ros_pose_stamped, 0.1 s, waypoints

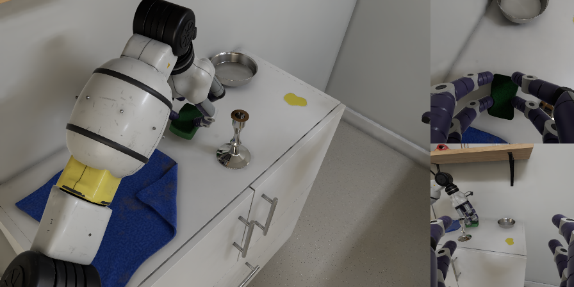R 709 -312 253, 72 69 -7, 69 -72 0, 202, tips 29 -117 235, 29 116 235, -29 116 235, -29 -116 235. L 915 220 72, 36 -22 -91, -51 -86 1, 36, tips 29 31 235, 29 -31 235, -29 -32 235, -29 33 235. Camera 190 389 728, 65 -23 -72, -25 -96 7
right_pose: {position: {x: 0.7085, y: -0.3119, z: 0.2528}, orientation: {x: -0.678, y: -0.274, z: -0.633, w: 0.255}}
right_gripper: {position: 0.2017}
right_thumb: {thumb_x: 0.0295, thumb_y: -0.1166, thumb_z: 0.2346}
right_index: {index_x: 0.0295, index_y: 0.1164, index_z: 0.2347}
right_middle: {middle_x: -0.0295, middle_y: 0.1164, middle_z: 0.2347}
right_ring: {ring_x: -0.0295, ring_y: -0.1164, ring_z: 0.2347}
left_pose: {position: {x: 0.9146, y: 0.2203, z: 0.0723}, orientation: {x: 0.941, y: -0.260, z: 0.209, w: 0.061}}
left_gripper: {position: 0.0359}
left_thumb: {thumb_x: 0.0295, thumb_y: 0.0306, thumb_z: 0.2346}
left_index: {index_x: 0.0295, index_y: -0.0309, index_z: 0.2345}
left_middle: {middle_x: -0.0295, middle_y: -0.0321, middle_z: 0.2355}
left_ring: {ring_x: -0.0295, ring_y: 0.0331, ring_z: 0.2354}

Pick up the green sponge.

right_pose: {position: {x: 0.7088, y: -0.3127, z: 0.2518}, orientation: {x: -0.678, y: -0.274, z: -0.632, w: 0.255}}
left_pose: {position: {x: 0.9517, y: 0.0863, z: 0.0823}, orientation: {x: 0.941, y: -0.260, z: 0.209, w: 0.059}}
left_gripper: {position: 0.0362}
left_thumb: {thumb_x: 0.0295, thumb_y: 0.0312, thumb_z: 0.2350}
left_index: {index_x: 0.0295, index_y: -0.0305, index_z: 0.2351}
left_middle: {middle_x: -0.0295, middle_y: -0.0244, middle_z: 0.2322}
left_ring: {ring_x: -0.0295, ring_y: 0.0243, ring_z: 0.2321}
